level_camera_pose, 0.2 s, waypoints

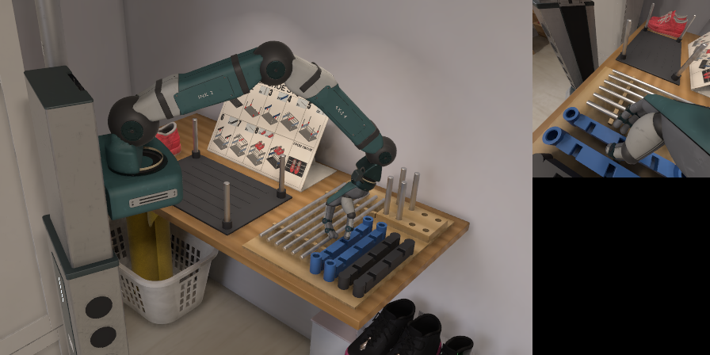R 205 861 1276, 0 85 -52, -69 38 61, 28, tips 15 25 125, 24 68 125, 6 69 125. Base. Camera 929, 1 48 88, 100 -2 0
R551715569500585448431538561028t500500500i500500500m500500500 B500500500

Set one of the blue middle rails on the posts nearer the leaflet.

R552719569500585448431538561028
